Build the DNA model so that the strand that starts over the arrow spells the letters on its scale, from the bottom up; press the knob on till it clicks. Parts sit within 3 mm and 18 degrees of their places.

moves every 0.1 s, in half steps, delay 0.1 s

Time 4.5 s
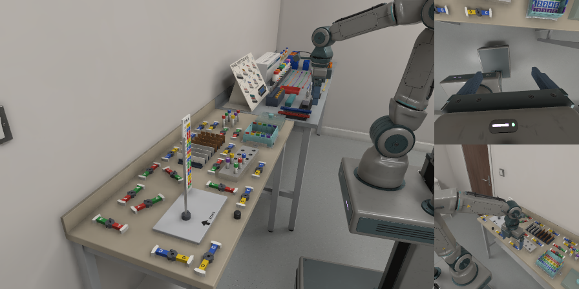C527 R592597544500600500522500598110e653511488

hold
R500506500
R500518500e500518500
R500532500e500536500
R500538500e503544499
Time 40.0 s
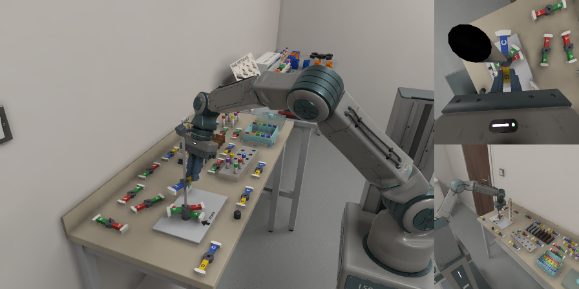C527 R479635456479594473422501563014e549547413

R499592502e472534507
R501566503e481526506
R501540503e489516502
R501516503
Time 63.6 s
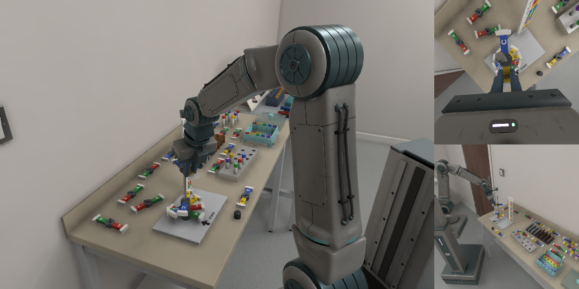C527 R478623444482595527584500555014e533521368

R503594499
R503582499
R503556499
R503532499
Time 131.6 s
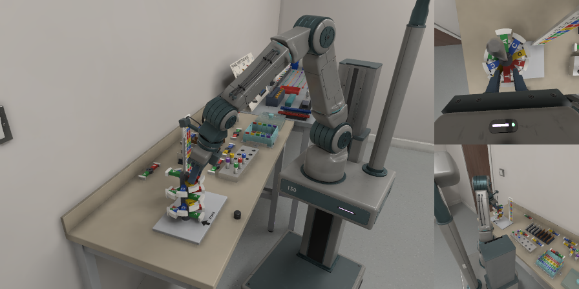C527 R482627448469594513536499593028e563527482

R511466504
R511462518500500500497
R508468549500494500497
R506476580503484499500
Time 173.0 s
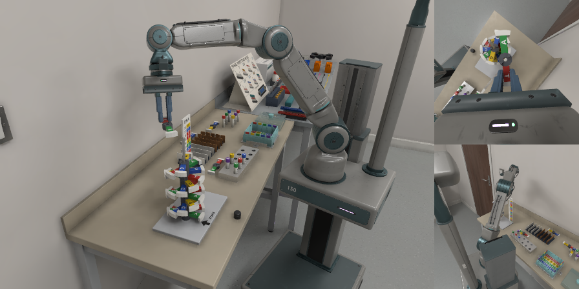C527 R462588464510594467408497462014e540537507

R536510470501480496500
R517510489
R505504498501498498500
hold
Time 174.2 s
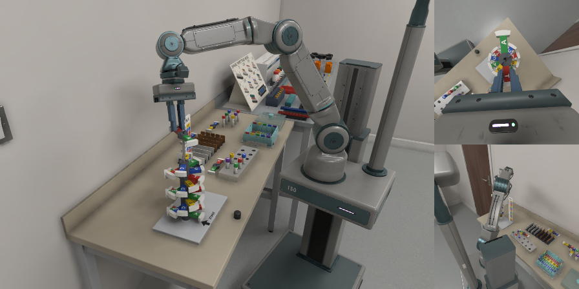C527 R470592457511594466416491447014e547533506

R497566501
R499572502
R499568502
R499548502
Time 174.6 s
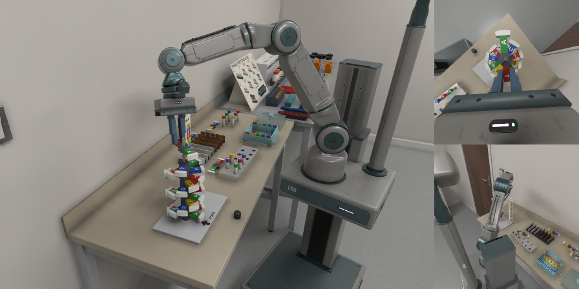C527 R471604457511594466416491447014e545534507

R499528502
R499512502
hold
hold
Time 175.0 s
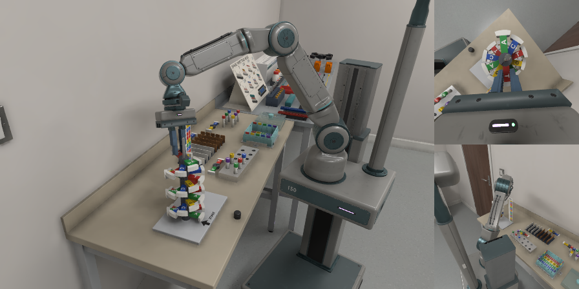C527 R471611457510594466415490447014e544534507

R499500502500500500514
hold
hold
hold
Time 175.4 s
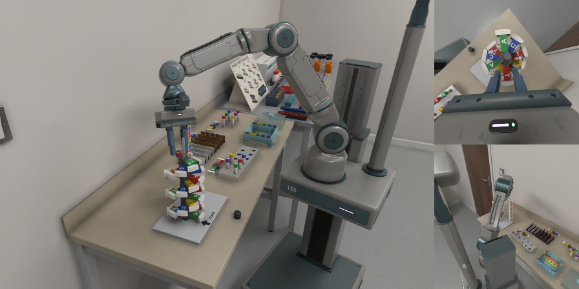C527 R470611457511593466415491448028e544535507

R501496498500498500494
R499484504
R499470510500500500500
R511464517
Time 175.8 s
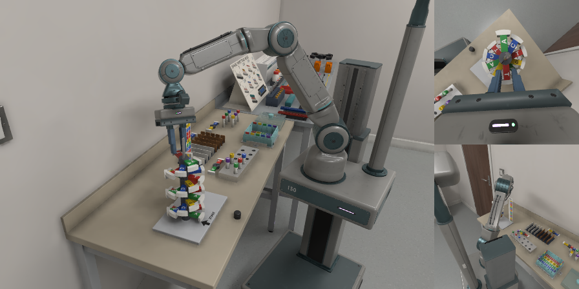C527 R470609458511593466416491447022e544534508

R525466519500504500500
R535476521502520501500
R542486521502536501500
R547490523503548499500
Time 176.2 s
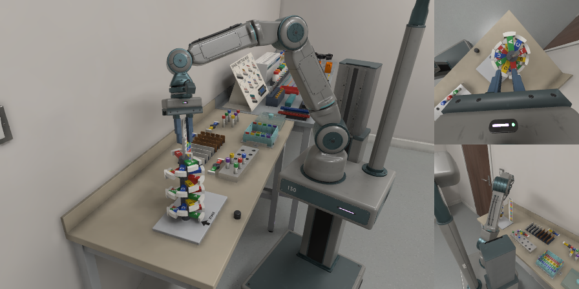C527 R476603462507594466411491456022e551530508

R548494527503556499500
R547496531503560499500
R544498532503558499500
R541500535503558499500
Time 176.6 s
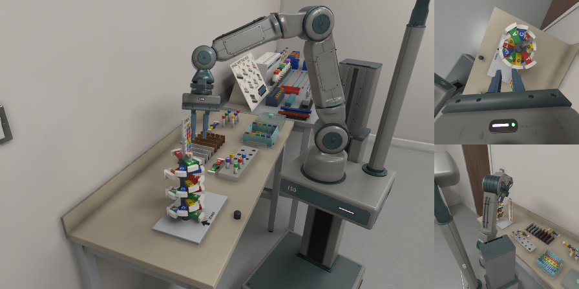C527 R486602467494594467401492495022e569522506

R538504536503558497500
R535504540503558497500
R531506540503558497500
R527508543503558497500
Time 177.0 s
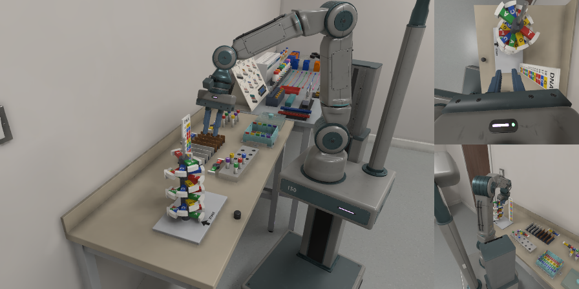C527 R494603475483595474407493536022e584519504

R525510545503558497500
R522510546501560498500
R518512546501560498500
R515514548501558496500
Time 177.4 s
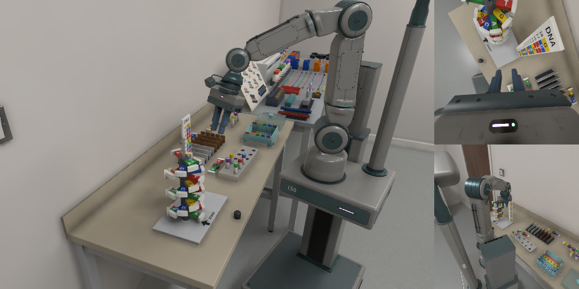C527 R499605485475596485431494572022e594518502

R512516546501558496500
R507518547499558496500
R507520547499558497500
R503524546499560497500
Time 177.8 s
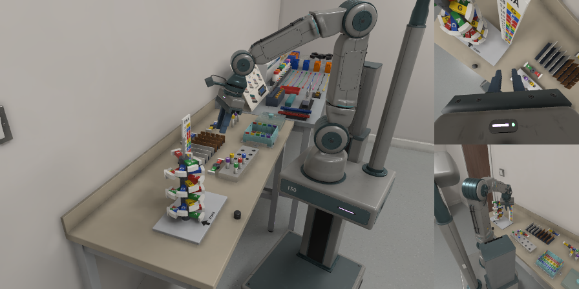C527 R501608495474596496467495594022e597518501

R501524545501560498500
R498526544499558496500
R496526543499558497500
R495528540499560497500
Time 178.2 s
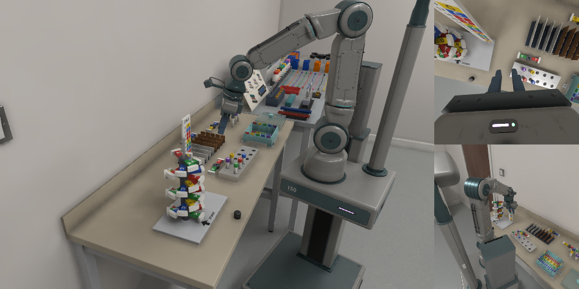C527 R501614504477597506509496599022e595518502

R495530539499560497500
R493532538498560499500
R494534536498558499500
R493536533498558499500
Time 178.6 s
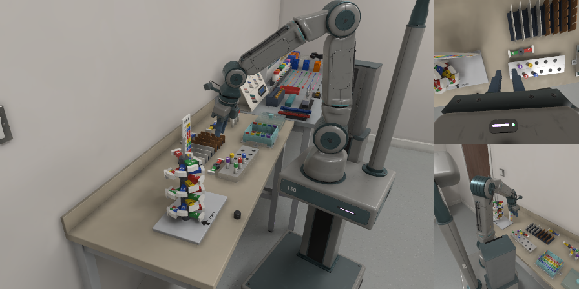C527 R500620512482597514550496586022e587518505

R491538531498560499500e452508524
R490540528496560499500
R492542529496560501500
R492544525497558501500
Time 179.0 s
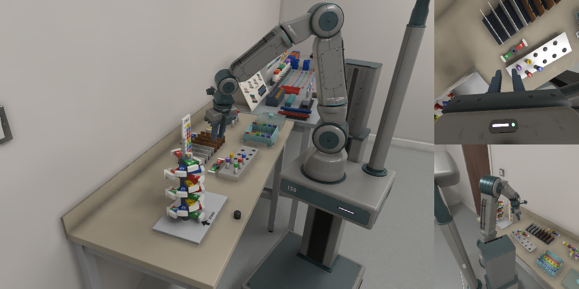C527 R499628519491598518582497557022e577520509

R493546521498558499500
R492550518498558499500
R492552518497560501500
R493554514497560501500
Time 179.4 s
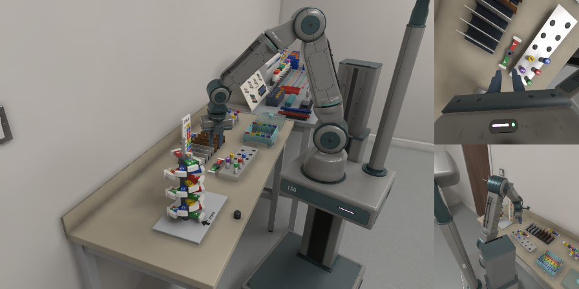C527 R497639523499598519598498518022e566523513

R495558513497558501500
R495560509499556504500e448526510
R496558505499552504500e452526509
R499550504499536502500
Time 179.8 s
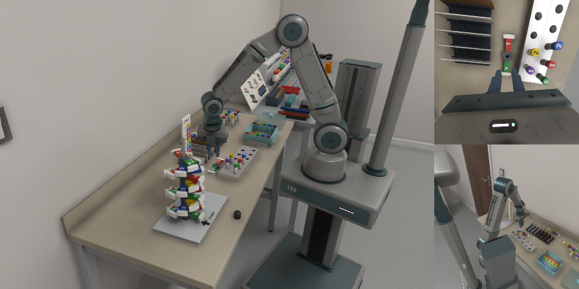C527 R496651525505598517597499476022e555529515

R499540502500516500500
R500524500
hold
hold
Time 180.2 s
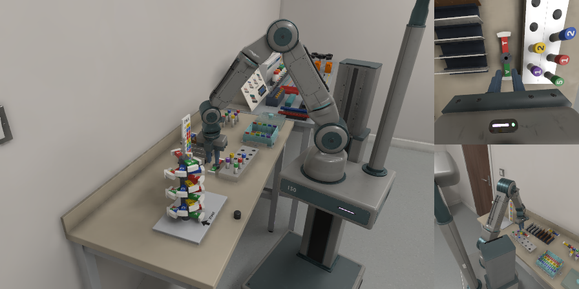C527 R496658526507598516594499465022e548533515

hold
R500510500
R500524500
R500538500
R500544500
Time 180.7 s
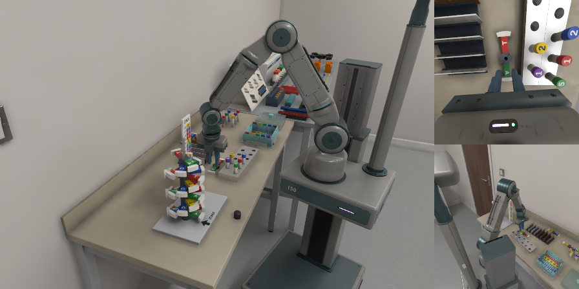C527 R496660526507598516594499465022e546534515

R500536500
R500522500500500500478
hold
R500502500
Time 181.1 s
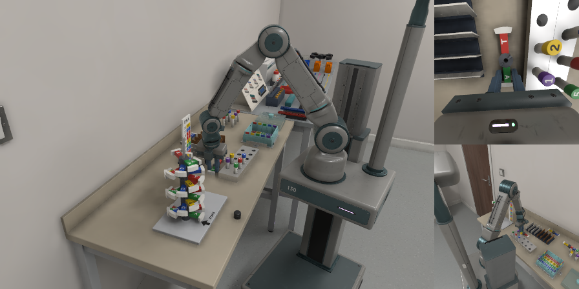C527 R496668526507598516594499465022e541537515

hold
R500498500
R500484500
R500464500
R503434497499494502500e549468504
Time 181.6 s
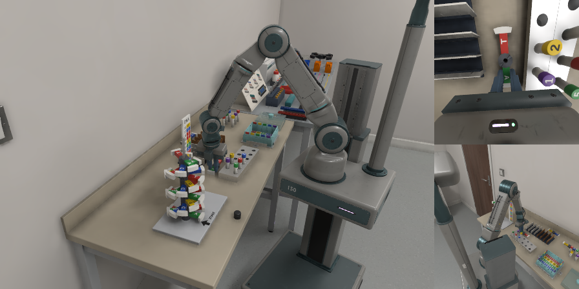C527 R496667526507598516594499465014e542537515

R506410494500486500500e570456501
R513396487500476500500e581452492
R517396476500468500500e586456485
R524398468500464500500
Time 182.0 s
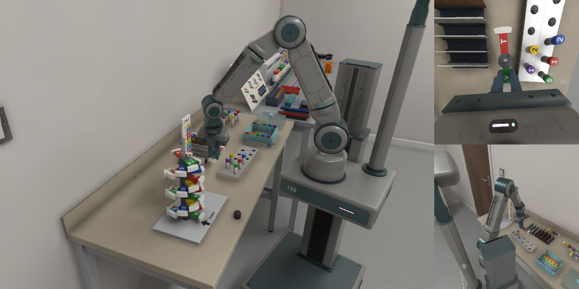C527 R497650524505599516597500474014e555528514

R528402461501462498500
R530408451501460498500
R530414443501458498500
R530418436500456500500
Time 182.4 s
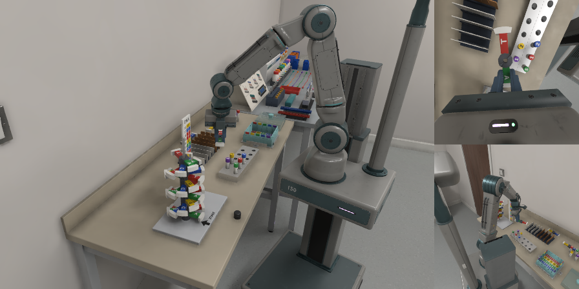C527 R502629516500598517600500502014e574521509

R528422429498456499500
R523428421499456497500
R516432417501456498500
R507438412500454500500
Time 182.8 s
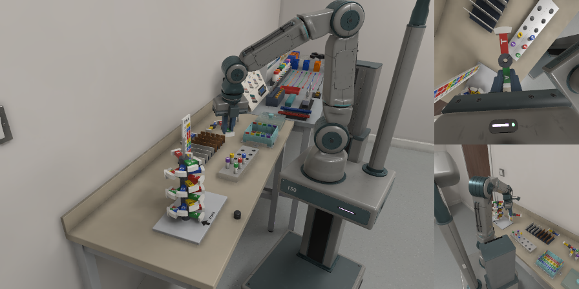C527 R508612502495599516594499534014e590518503

R500442407500454500500
R488448405500456500500
R476452403498458499500
R465458405498458499500
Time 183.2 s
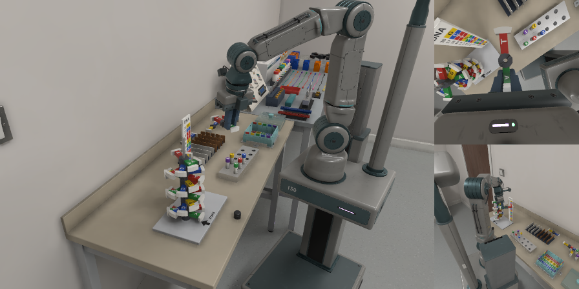C527 R508600482490598514578499563014e594518501

R453464408500458500500
R442470410500460500500
R432474415500462500500
R425482423497464501500e403524494
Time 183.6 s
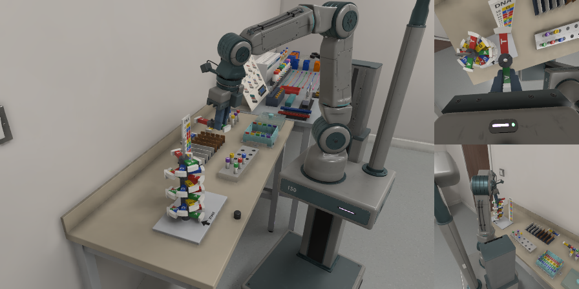C527 R499592463487599510555499583014e581519500

R425490434497470501500
R441500456499482502500
R460508474
R482508490
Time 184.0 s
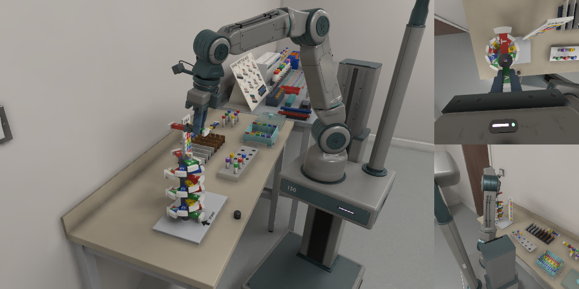C527 R484589449485599506536500593014e563524498

R494504498500500500500
hold
hold
R502508501
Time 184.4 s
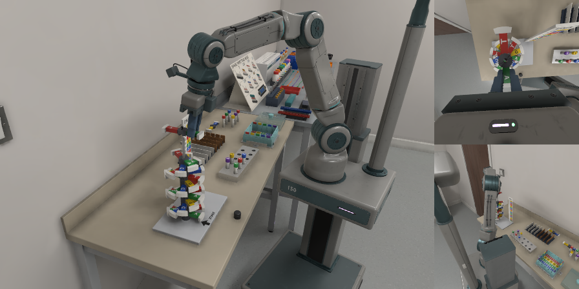C527 R481590448484599507536499593014e560526497

R502516501
R502518501500498500500
R501520498
R500532500
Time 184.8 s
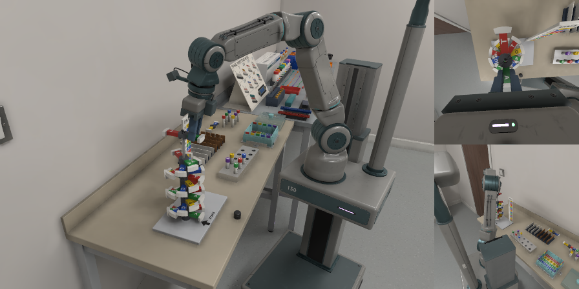C527 R482593448484599506535499594014e560526497

R500548500
R500558500
R502562501
R502548501
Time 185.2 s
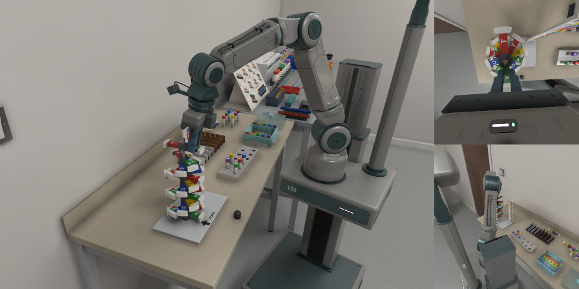C527 R482604448484599506535499594014e558526497

R501528498
R501512498
hold
hold
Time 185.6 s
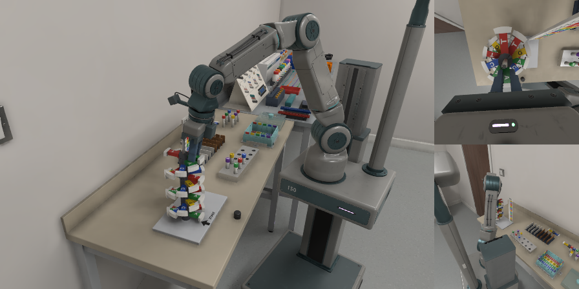C527 R482609448484599507535499594014e557527496

R500500500500500500514
hold
hold
hold
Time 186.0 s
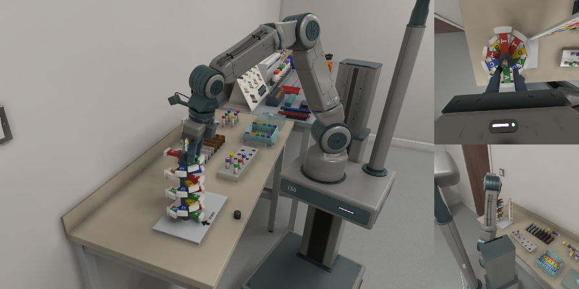C527 R482609448484599507535499594028e557527496

R502496501
R503484499
R506470500
R511464512
R516468533
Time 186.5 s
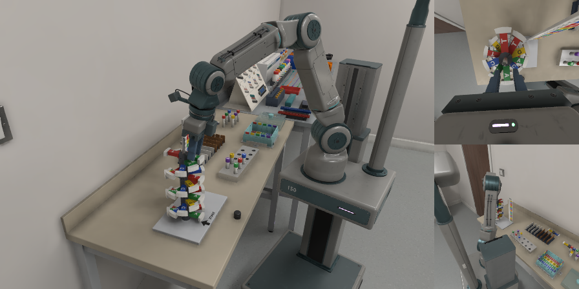C527 R482606448484599507535499594028e558527497

R520478566499506502500
R523490593499514502500
R523498605501520503500
R520504608502522501500
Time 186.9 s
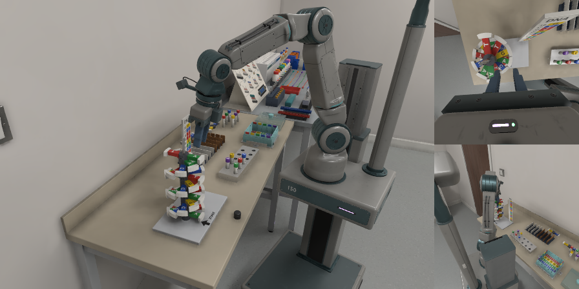C527 R486602460483598507539500592028e569522500

R518510608502524501500
R517514610502526501500
R516516607503528503500
R514518608503528503500
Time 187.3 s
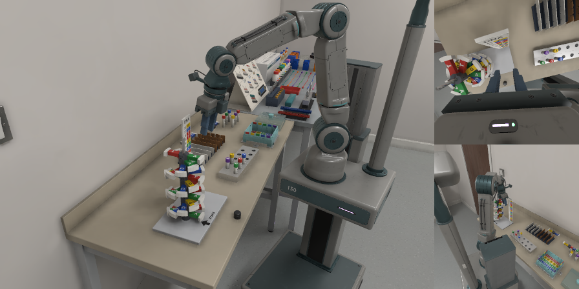C527 R491603483484598511555500584028e580519503

R512518608502528501500
R510520607502528501500
R508524606503530503500
R508526606503530503500
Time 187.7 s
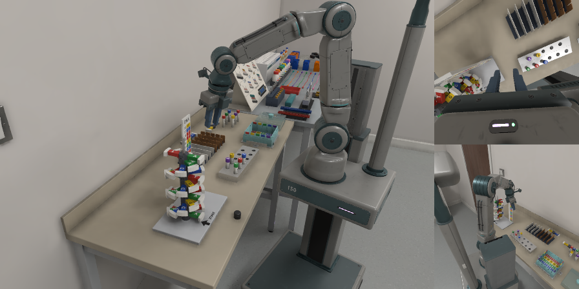C527 R493607505485598515571500571028e584519505

R507526608504530501500
R505528608504530501500
R503530607504530501500
R504530605504530501500e472506533
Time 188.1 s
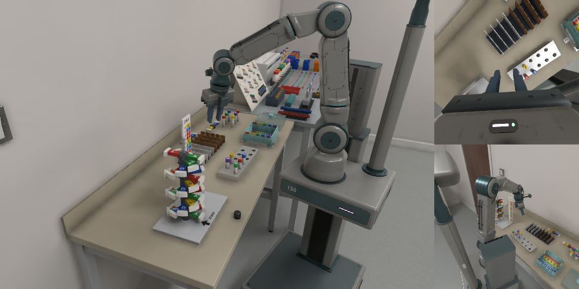C527 R495613528488597520585500553028e582519508

R502532604504532501500
R502534606504532501500
R500534604504530501500
R498536603504530501500
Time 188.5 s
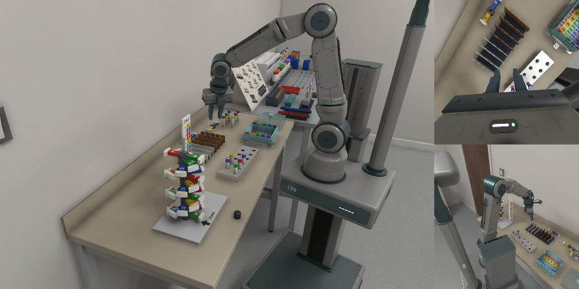C527 R496620550492597525595499533028e575521515

R498538603504530501500
R497538602504530501500
R495540600504530501500
R495542600504528501500
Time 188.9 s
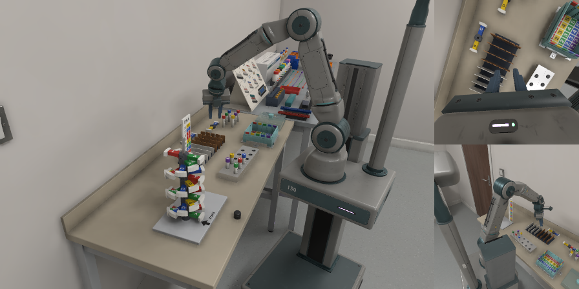C527 R496628572498596528599499511028e565525524

R493544599504528499500
R493544599504528499500e451544555
R492546599504526499500
R490546596504526501500
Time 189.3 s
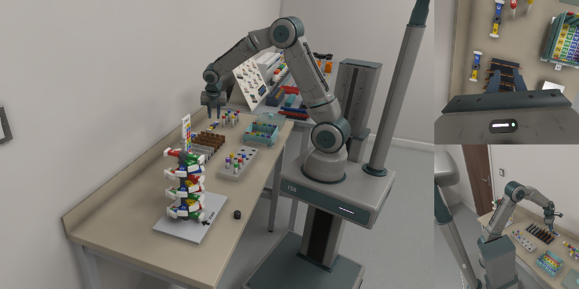C527 R495637593504595530599499490028e554534534

R487550593504524501500
R487552593504524499500
R486554590503520499500
R485552581502516501500
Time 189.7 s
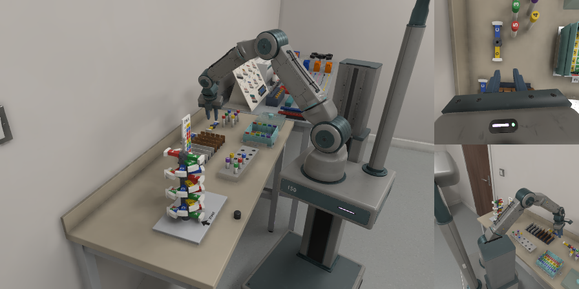C527 R492648613510595531596499471028e544547546

R489544557502510501500
R495532534
R497516514
hold
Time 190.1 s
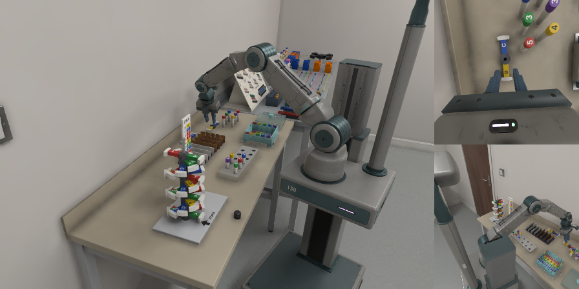C527 R490657626513594530593499463028e538559555

hold
hold
hold
R498510499
R498524499
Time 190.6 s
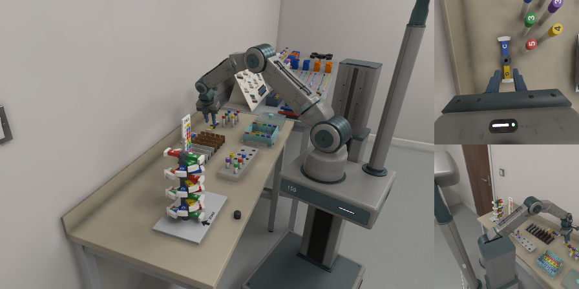C527 R490658627513594531593499464028e538559555

R500540500e494518511
R501546498e494520513
R502536501
R500520500500500500472
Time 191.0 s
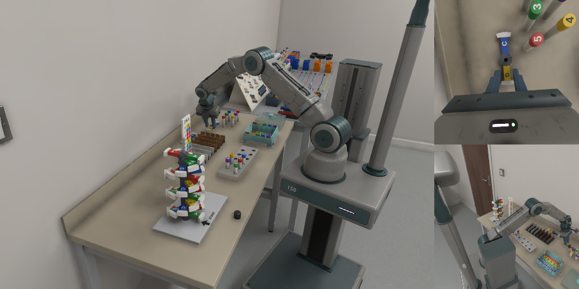C527 R490665627513594531593499464028e536563557

hold
R500502500
R500500500
R500498500
R500484500
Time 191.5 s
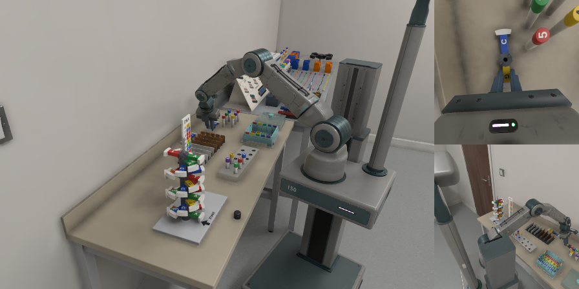C527 R490668627513594531593499464014e535564558

R499464497
R492438487
R483418471
R476412454
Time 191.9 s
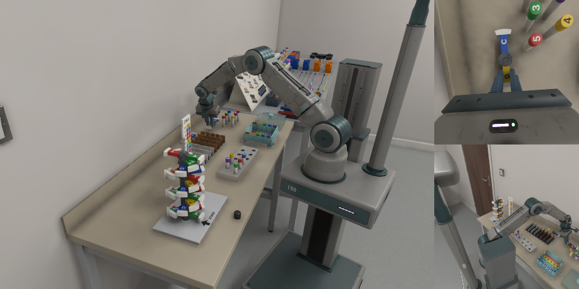C527 R489661626513594531593499464014e537560556

R471416442
R468422432
R468424426e511462457
R470428422
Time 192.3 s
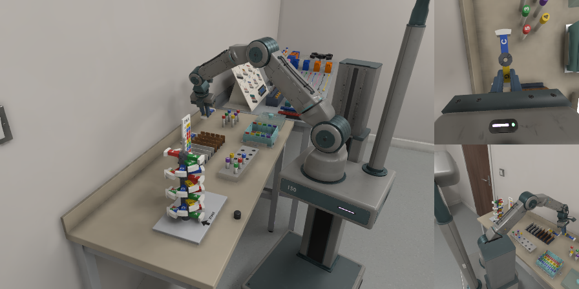C527 R483643614513594531593499464014e538551546

R470432422
R471436418
R472438414
R475438413500494500500
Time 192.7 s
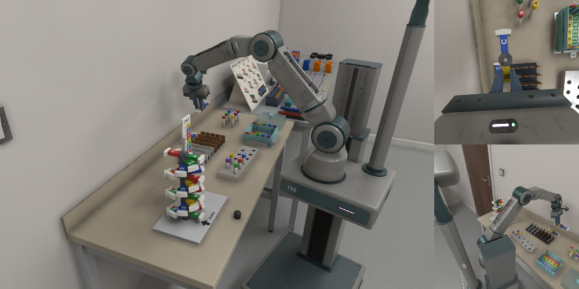C527 R477628598513594531593499464014e540544536

R476440411500484500500
R478444410500472500500
R478446410500464500500e533468467
R481446409500458500500
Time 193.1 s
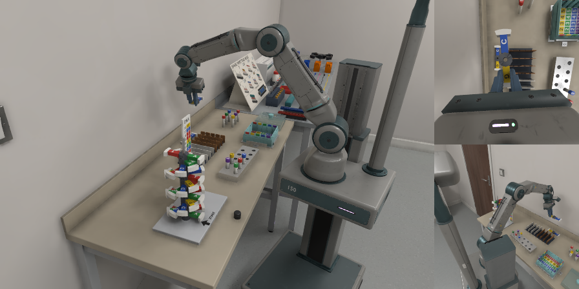C527 R471616579509594532597499475014e544537526

R481448407500456500500
R483450403500452500500
R485452402500452500500
R490454401498450499500
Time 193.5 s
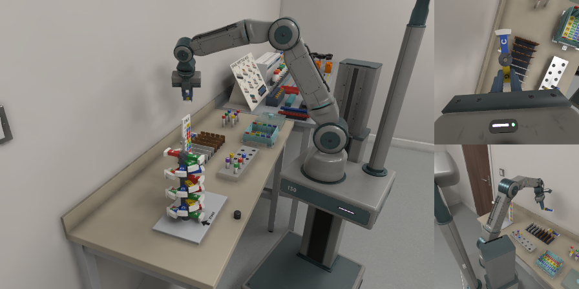C527 R467605559498594534600500507014e552531519

R492454400498448499500
R495458399500448500500
R495460397500448500500
R498462396500446500500
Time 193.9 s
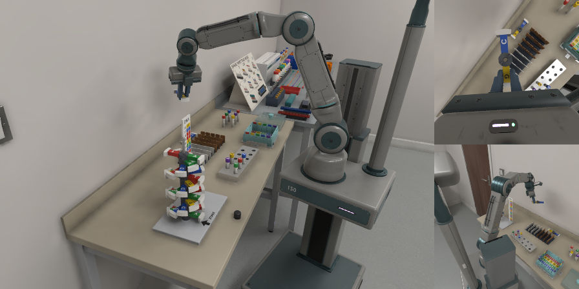C527 R465595538486594531590500543014e560526513

R502464395500446500500
R507466394500446500500
R509468393500446500500
R512472392498448499500
